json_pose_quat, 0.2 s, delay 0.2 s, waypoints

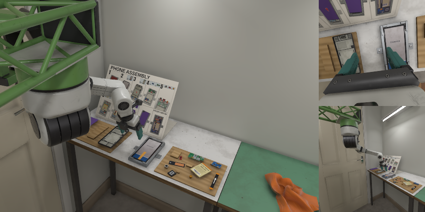R 824 14 880, 34 -7 -94, -18 -98 0, 82. Base. Camera -99 -337 1597, 84 21 -50, 27 -96 6
{"arm": {"position": [0.824, 0.014, 0.880], "rotation": [0.017, 0.980, -0.091, 0.174], "gripper": 0.082}, "base": [0.000, 0.000, 0.000]}

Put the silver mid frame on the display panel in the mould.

{"arm": {"position": [0.833, 0.101, 0.878], "rotation": [0.019, 0.978, -0.097, 0.182]}}
